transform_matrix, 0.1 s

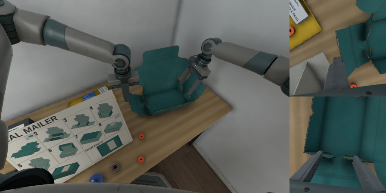R 657 -193 893, -14 22 -97, 92 39 -4, 81. L 515 137 929, -1 3 -100, 32 -95 -4, 0. Base. Head 5 53. Camera 128 6 1482, 60 5 -80, 9 -100 0
right matrix: -0.369 0.919 -0.135 0.657 0.893 0.391 0.223 -0.193 0.258 -0.039 -0.965 0.893; gripper: 0.081
left matrix: 0.949 0.316 -0.014 0.515 0.316 -0.948 0.034 0.137 -0.003 -0.037 -0.999 0.929; gripper: 0.000
base: 0.000 0.000 0.000
head: 0.089 0.927

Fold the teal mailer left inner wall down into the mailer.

right matrix: -0.365 0.919 -0.147 0.656 0.895 0.390 0.216 -0.192 0.255 -0.053 -0.965 0.886; gripper: 0.082
left matrix: 0.924 0.381 -0.008 0.511 0.381 -0.924 0.025 0.152 0.002 -0.026 -1.000 0.874
